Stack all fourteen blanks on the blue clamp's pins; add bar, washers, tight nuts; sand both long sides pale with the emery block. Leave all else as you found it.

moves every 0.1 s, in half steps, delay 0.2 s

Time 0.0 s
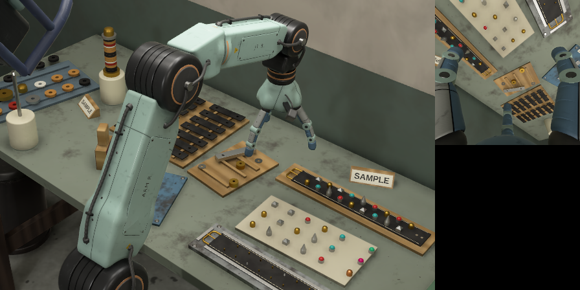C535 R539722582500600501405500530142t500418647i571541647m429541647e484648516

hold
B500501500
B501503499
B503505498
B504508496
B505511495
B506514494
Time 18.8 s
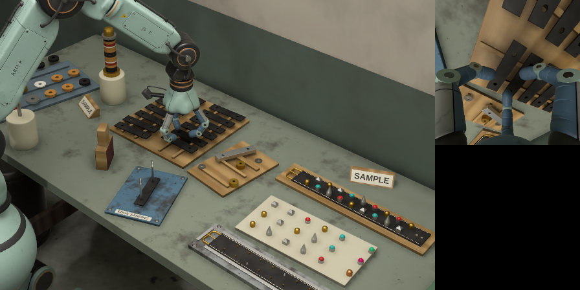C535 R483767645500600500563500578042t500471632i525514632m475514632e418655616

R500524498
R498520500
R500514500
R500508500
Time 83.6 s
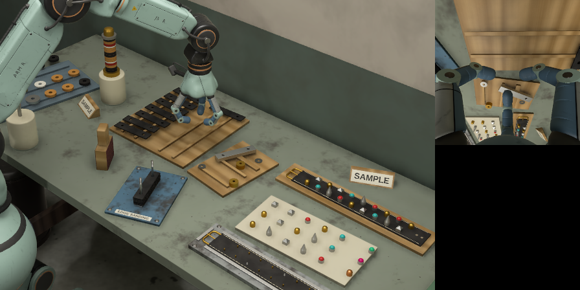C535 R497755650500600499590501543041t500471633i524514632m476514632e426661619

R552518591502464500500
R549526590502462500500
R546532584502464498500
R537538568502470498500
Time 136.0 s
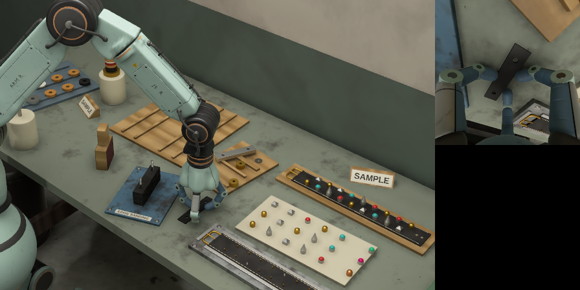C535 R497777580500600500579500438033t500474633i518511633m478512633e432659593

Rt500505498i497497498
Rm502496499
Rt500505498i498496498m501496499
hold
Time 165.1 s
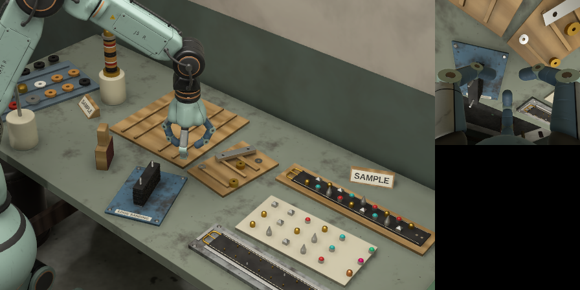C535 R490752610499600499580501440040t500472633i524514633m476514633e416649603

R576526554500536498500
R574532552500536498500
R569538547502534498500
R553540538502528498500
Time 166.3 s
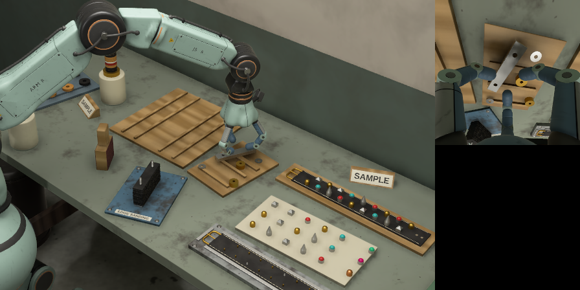C535 R520766631500600500542500409040t500472633i524514633m476514633e441674612

R499524496
R502528498
R502524500t500506500i495497500m505497500
R500520502t500512500i490494500m511494500
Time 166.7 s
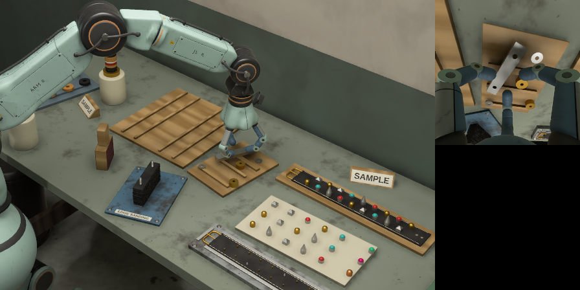C535 R520768631500600500542500409040t500472633i524514633m476514633e442674612

R498516502t500509500i492495500m508496500
Rt500498498i500500498m500500498
Rt500499497i499498496m500498496
Rt500502497i497496496m503496495
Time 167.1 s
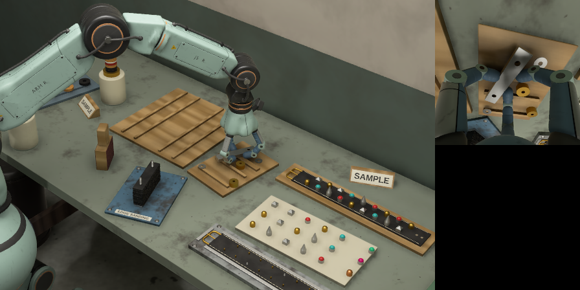C535 R520772631500600500542500409027t500479634i518512633m482512634e443676612

Rm503496497
Rt500506499i496496498m504496498
Ri496496499m504496499
hold
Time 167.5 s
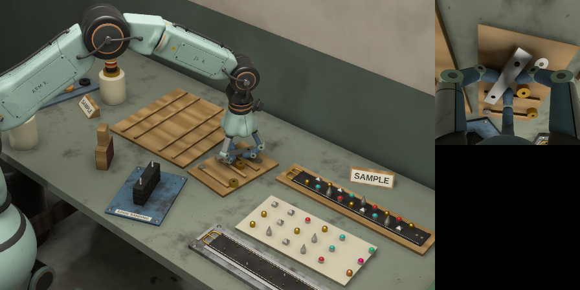C535 R520773631500600500542500409025t500478631i516511630m483511630e443676612

R500494500i498495498m503495498
R500482498
R497456496
R488432492500496500500t500507497m501495498
R462426475500482500500
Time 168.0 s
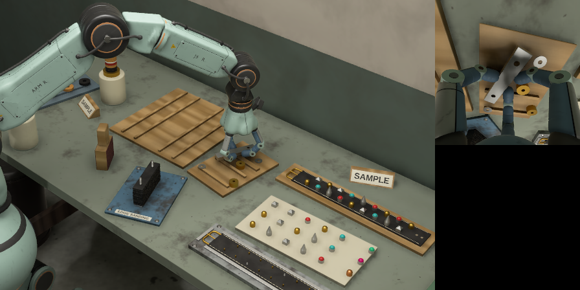C535 R520770631500600500542500409024t500477632i515511631m485511631e443676612

R438438456500470500500
R421456445500466500500
R415472442500462502500i499494498m501494498
R412480439500460502500
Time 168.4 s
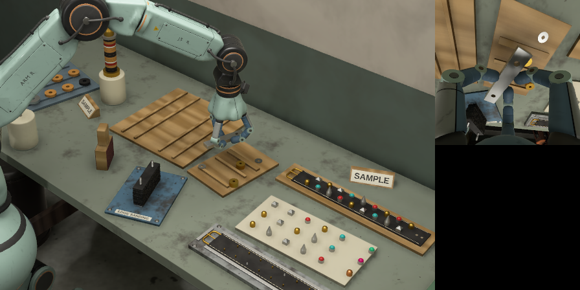C535 R510757624501600500555500416024t500478632i515511631m485511631e433664609

R412484439498462502500
R412486439498462502500
R410488439500460502500
R412492439500460500500t500506496i500494498m500494498
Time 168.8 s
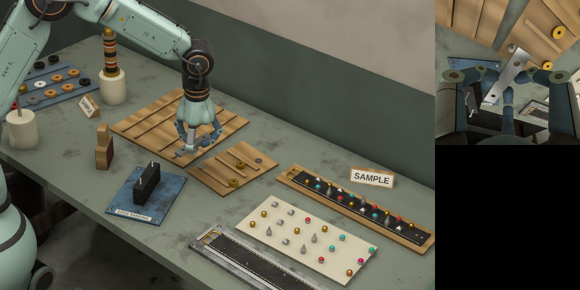C535 R491753611500600500577500436024t500478632i515511631m485510631e418650604

R414496440500462500500
R426500448498468502500
R441500459498474502500
R467500476498484502500
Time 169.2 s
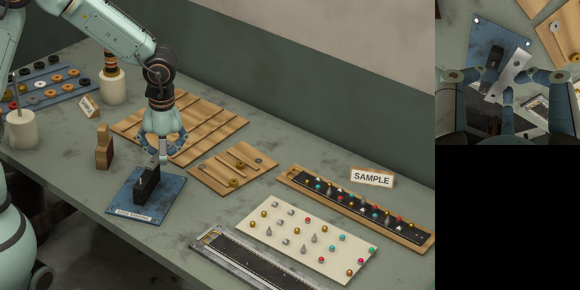C535 R473752598501600501592499460024t500477632i516510631m484510631e402642600

R490500492
hold
hold
R500508500500498500500
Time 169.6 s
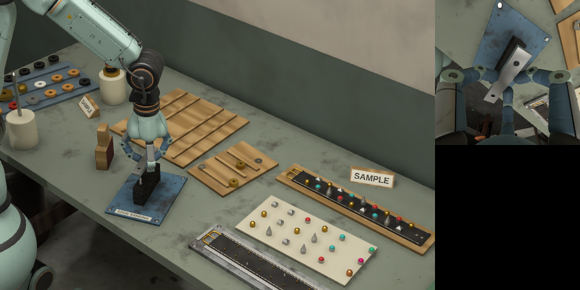C535 R467752593500600500595500469024t500477632i516510631m484510631e396640599

R502518502
R502516502500498500500
R500510500
R500510500
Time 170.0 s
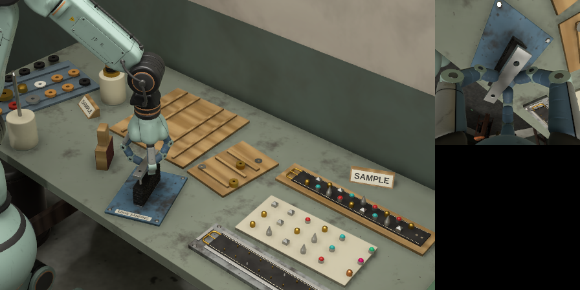C535 R467755593500600500596500470024t500477632i516510631m484510631e398640599

R500514500t500505497i500497499m500497499
R500522500t500502499i500499500m500499500
R498530500t500499500i501501500m499501500
R500524500t500496501i503502501m497502501
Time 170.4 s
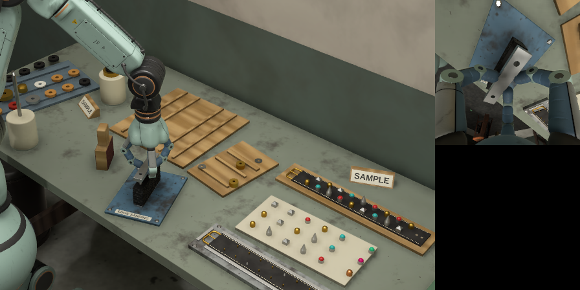C535 R467757594500600500596500471024t500477631i516510631m484510631e399641599

Ri504502500m496502500
hold
Ri503501500m497501500
R500496500i503501501m497501501
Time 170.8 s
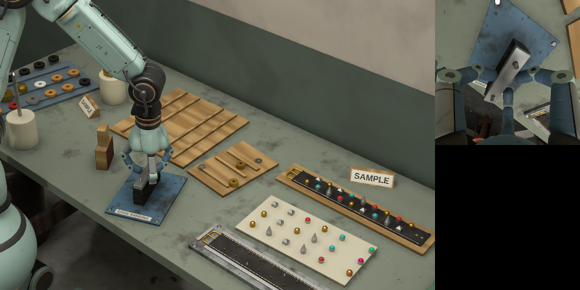C535 R467761594500600500596500471032t500474632i519512631m481512631e402642599

R500472500t500501500
R505448503t500506501i498498502m502498502
R527450521t500503500i499499500m501499500
R554470544t500504500i497498500m503498500
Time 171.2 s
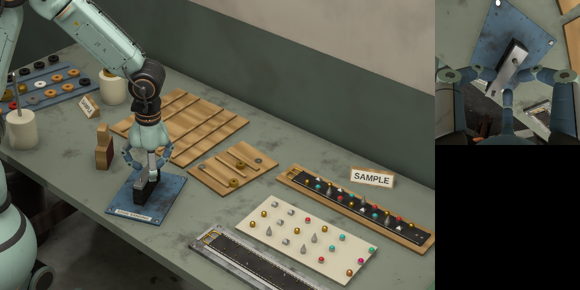C535 R467757594500600500596500471035t500474632i521513632m479513632e400641599

R571490559t500501499i498498499m502499499
R576504564t500503498i495497497m505497497
R572520561500498500500t500499500i499499500m501499500
R569534559t500502500i497498499m503498499
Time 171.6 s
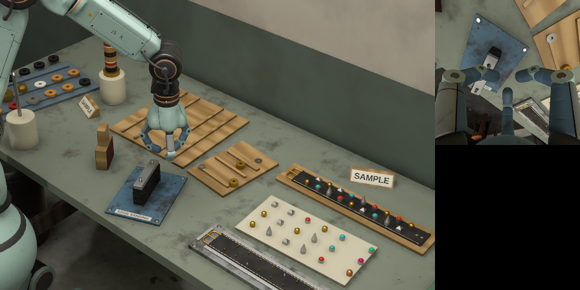C535 R479751603500600499596500471027t500478632i518511632m482511632e404643600

R562550551t500499501i501500501m500500501
R554564544t500503499i497498499m503498499
R539562531502498498500t500500501i502501502m498501502
R525550521
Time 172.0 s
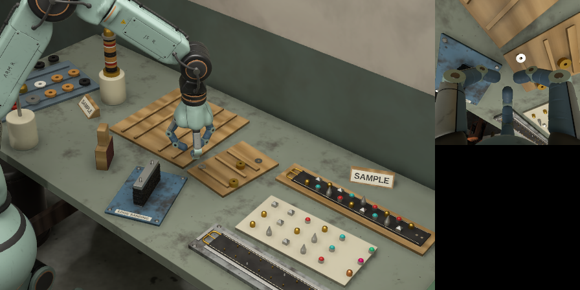C535 R493759615499600499596501471023t500479632i516509631m484509631e419651605

R512528510
hold
hold
hold
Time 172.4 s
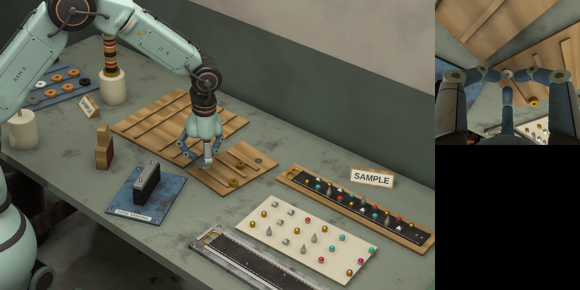C535 R498768619500600499596500472025t500480632i518510633m483510633e427658608

R500508498
R500516498
R500518498
R500516498
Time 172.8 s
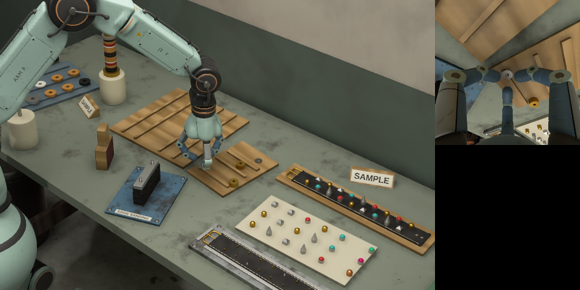C535 R498769619500600500596500472025t500480633i518510633m482510633e427658608

R500514500
R500510500
hold
hold
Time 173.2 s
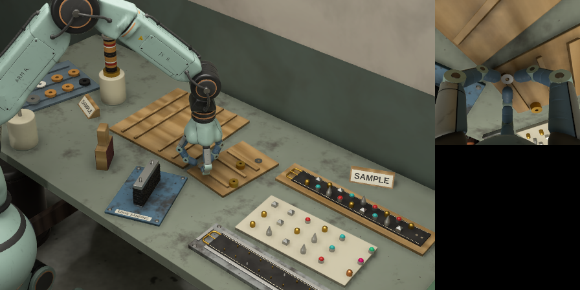C535 R498773619500600500596500472025t500480633i518510633m482510633e429659608

Rt500505500i495497500m505497500
Ri491495500m509495500
Rt500505500i495498500m504498500
Rt500499500i495497499m504498500
Rt500500499i498499498m501499499
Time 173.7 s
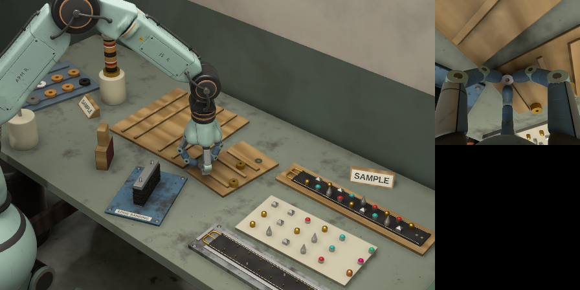C535 R498773619500600500596500472017t500483633i514508633m486508632e429659608

Rt500501498i497498497m503498498
Rt500502499i498499498m502499498
hold
hold
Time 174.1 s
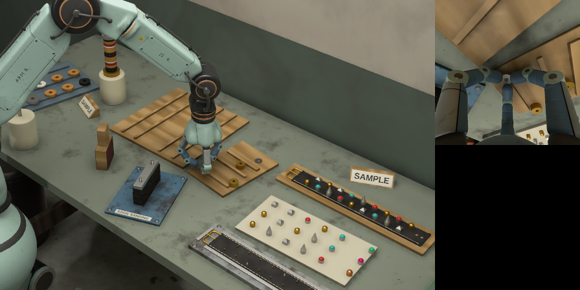C535 R498773619500600500596500472014t500483632i512507633m488507632e429659608

R500492500
R500482500
R498460498
R493440495
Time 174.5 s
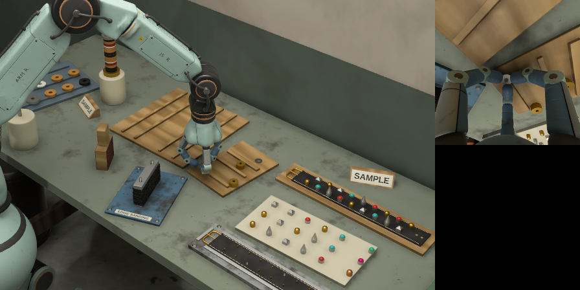C535 R498772619500600500596500472014t500483632i512507633m488507632e429659608

R477426488
R459426478
R438446466
R422470457
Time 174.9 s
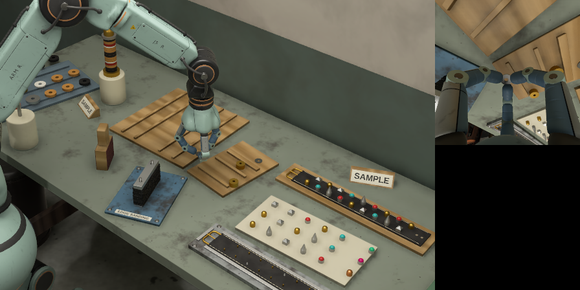C535 R495760618500600500596500472014t500483632i512507633m488507632e422653606

R415488454
R415498454
R428504460
R447506470
